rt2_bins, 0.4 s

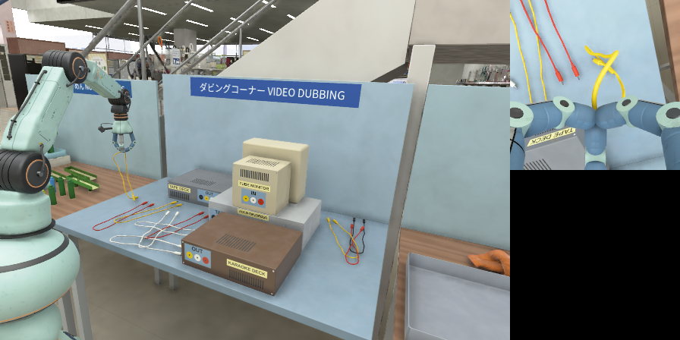R 518 189 265, 0 0 -100, 78 63 0, 0, tips 0 -8 133, 7 4 134, -7 5 134. Base. Camera -475 -950 622, 87 40 -29, 43 -90 4

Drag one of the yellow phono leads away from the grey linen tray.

0 84 128 74 128 128 128 254 128 128 128 128 128 128 128 128 128 128 128 128
